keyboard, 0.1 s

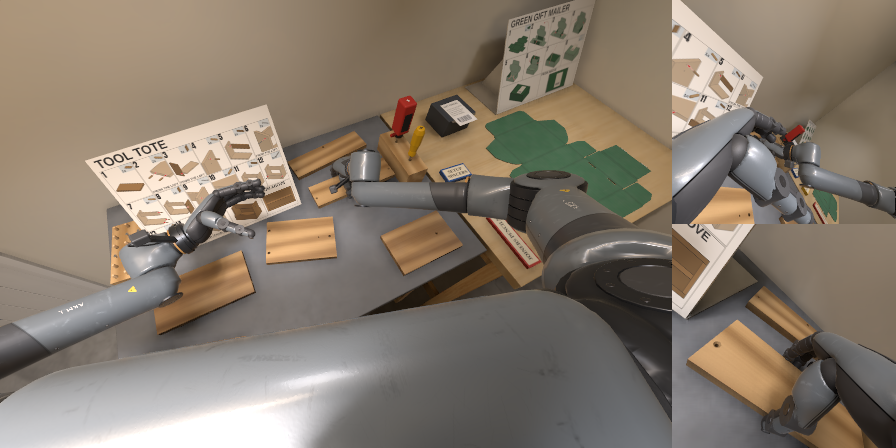R 25 677 497, 7 100 1, -43 2 90, 74, tips 17 4 124, 28 94 125, 6 95 124, -17 95 121. L -175 459 276, 100 2 1, 1 0 -100, 96, tips 17 11 122, 29 -105 124, 6 -105 125, -18 -105 121. Base. Head -9 62. Camera 699, 0 89 46, 100 0 0

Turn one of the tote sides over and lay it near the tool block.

R> f2 x15
